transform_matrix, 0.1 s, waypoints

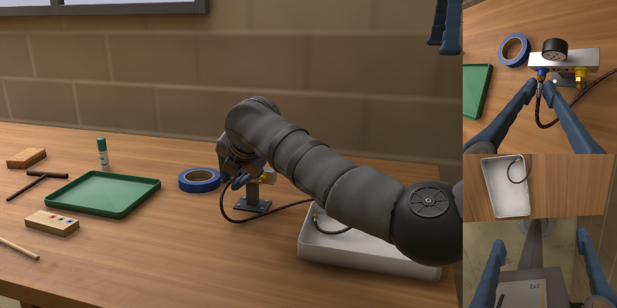R 326 -94 375, 0 0 -100, 5 -100 0, 124. L 726 -12 89, 37 -59 -72, -87 5 -48, 12. Camera 446 814 485, 30 -88 -36, -95 -31 -3
right matrix: 0.999 0.051 0.000 0.326 0.051 -0.999 0.003 -0.094 0.000 -0.003 -1.000 0.375; gripper: 0.124
left matrix: -0.320 -0.873 0.368 0.726 -0.809 0.050 -0.585 -0.012 0.493 -0.485 -0.722 0.089; gripper: 0.012

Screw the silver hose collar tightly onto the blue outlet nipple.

right matrix: 0.999 0.051 -0.001 0.327 0.051 -0.999 0.002 -0.094 0.000 -0.002 -1.000 0.375
left matrix: -0.569 -0.394 0.722 0.727 -0.791 0.022 -0.612 -0.012 0.225 -0.919 -0.324 0.087; gripper: 0.000
